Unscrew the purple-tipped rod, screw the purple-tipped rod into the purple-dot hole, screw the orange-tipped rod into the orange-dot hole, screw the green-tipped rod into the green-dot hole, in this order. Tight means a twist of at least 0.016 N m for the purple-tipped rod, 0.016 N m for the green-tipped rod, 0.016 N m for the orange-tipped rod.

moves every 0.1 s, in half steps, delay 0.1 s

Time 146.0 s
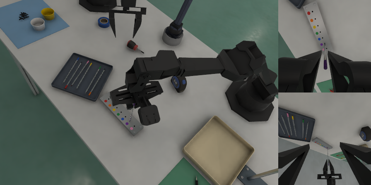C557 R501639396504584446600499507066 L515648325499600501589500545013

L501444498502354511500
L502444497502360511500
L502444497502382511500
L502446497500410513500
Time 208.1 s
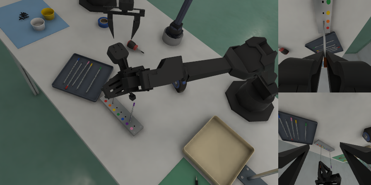C557 R500641396502586450600499504066 L496645345459579546420494440004

hold
hold
L499484494500502503518
L499478494500500503500
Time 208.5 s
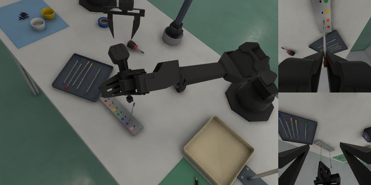C557 R500641396502586450600499504066 L496645345462579549416493445008

L501460496499492504500
L501442498496482505500
L500438497494462501500
L497428498493442500500
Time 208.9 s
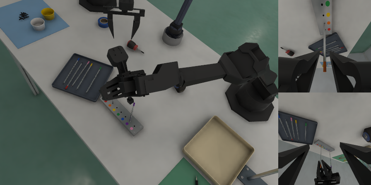C557 R500641396502586450600499504066 L496646344462580546421497439021

L494430498494420498500
L495444496494402498500
L498454496496392499500
L500460497497388500500
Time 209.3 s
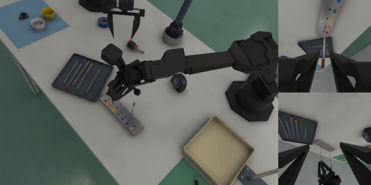C557 R500641396502586450600499504066 L496646343452585522460501408021

L498462499498388503500
L497466500499390504500
L494484501498390503500
L491500498496390502500
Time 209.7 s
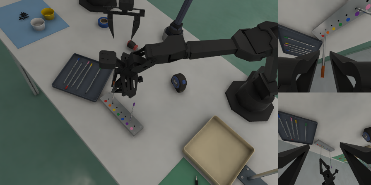C557 R500641396502586450600499504066 L496648343452587495516503401021

L491510496494388501500
L493514492494388498500
L499496492494396501500
L504478495494410505500
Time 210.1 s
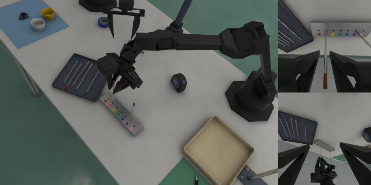C557 R500641396502586450600499504066 L495652342466588467571501429021

L505468496495430506500
L506462499495452506500
L503462500498472506500
L500464500498486506500
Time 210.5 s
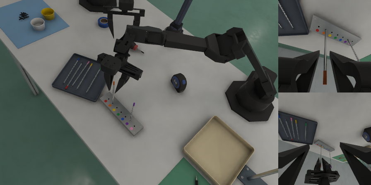C557 R500641396502586450600499504066 L497649341480587454592501462021

hold
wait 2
L497480500
hold
hold
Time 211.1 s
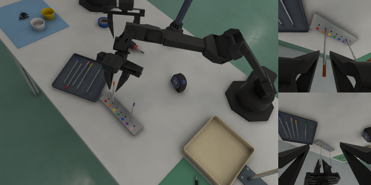C557 R500641396502586450600499504066 L497648341481587454593502464021

L497462498498514509478
L497444498499534512500
L496434499499564514500
L493416500500590517500
L494418501498606516500
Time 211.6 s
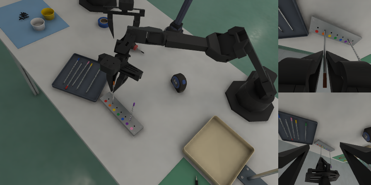C557 R500641396502586450600499504066 L496651342473587459584500445004

L495418504497614518500
L496418502496614519500
L494422501497614518500
L494436501498612516500
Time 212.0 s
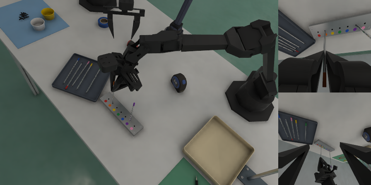C557 R500641396502586450600499504066 L496651343455588483535500406004

L493450500500610513500
L494454501502610511500
L493454502503612510500
L495454504503614510500
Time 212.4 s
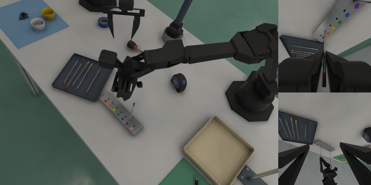C557 R500641396502586450600499504066 L496651343452587509480499402004

L498454503503612510500
L498454503503594510500
L499454502503572510500
L498456499503544510500
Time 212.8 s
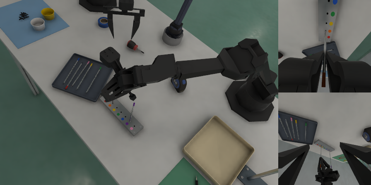C557 R500641396502586450600499504066 L496651344467587536427501432004

hold
hold
L497416500500486517510
L496384502499462522509
